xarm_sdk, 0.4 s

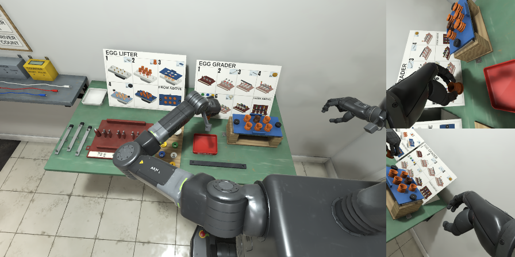R 452 -266 237, 30 17 -94, 81 48 34, 33, tips 15 23 124, 23 71 125, 6 71 125, -9 40 66, -21 39 60. L 502 235 126, 35 18 -92, -46 89 0, 20, tips 15 -28 124, 24 -63 126, 6 -63 125, -10 -43 56, -22 -42 50. Base. Camera -103 303 842, 58 0 -81, 6 -100 4
right.set_servo_cartesian([452.3, -266.3, 237.3, 160.1, 0.1, 120.4])
right.set_gripper_position(294)
right.move_thumb(15.1, 23.0, 123.9)
right.move_index(23.3, 71.1, 125.1)
right.move_middle(6.5, 71.4, 124.9)
right.move_ring(-9.5, 39.8, 65.7)
right.move_little(-21.2, 39.1, 59.8)
left.set_servo_cartesian([502.1, 235.1, 125.5, -179.9, 23.5, -152.4])
left.set_gripper_position(181)
left.move_thumb(15.2, -27.6, 124.0)
left.move_index(24.4, -63.0, 125.7)
left.move_middle(6.4, -63.1, 125.0)
left.move_ring(-10.2, -43.2, 55.7)
left.move_little(-22.0, -42.2, 50.5)
base.move(0.0, 0.0, 0.0)

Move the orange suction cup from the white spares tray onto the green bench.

right.set_servo_cartesian([464.4, -169.5, 206.5, 159.9, 0.3, 110.8])
right.set_gripper_position(298)
right.move_thumb(15.2, 22.7, 124.0)
right.move_index(23.3, 71.2, 125.2)
right.move_middle(6.4, 71.5, 124.9)
right.move_ring(-9.5, 39.9, 65.6)
right.move_little(-20.6, 39.3, 59.3)
left.set_servo_cartesian([510.7, 236.1, 54.6, -178.7, 20.5, -156.4])
left.set_gripper_position(52)
left.move_thumb(17.0, -44.6, 119.0)
left.move_index(22.4, -52.5, 122.2)
left.move_middle(6.2, -56.2, 122.0)
left.move_ring(-10.4, -43.5, 55.5)
left.move_little(-21.6, -42.2, 50.5)
